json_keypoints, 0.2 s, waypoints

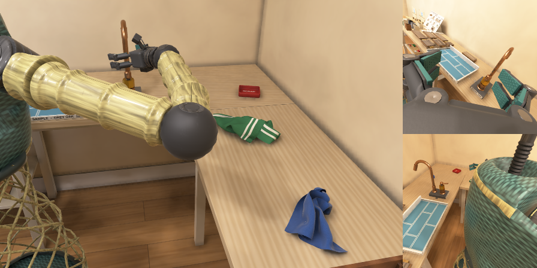R 504 -218 1195, 21 96 -20, 98 -21 5, 112. Base. Camera -426 -1044 1604, 75 40 -52, 49 -87 3
{"arm": {"points": [478.9, -332.5, 1218.8, 440.0, -204.1, 1191.5, 568.9, -231.3, 1198.6]}, "base": [0.0, 0.0, 0.000]}

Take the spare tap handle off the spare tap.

{"arm": {"points": [476.7, -333.6, 1219.4, 438.1, -205.1, 1192.0, 567.0, -232.6, 1199.4]}, "base": [3.0, 0.0, 0.021]}
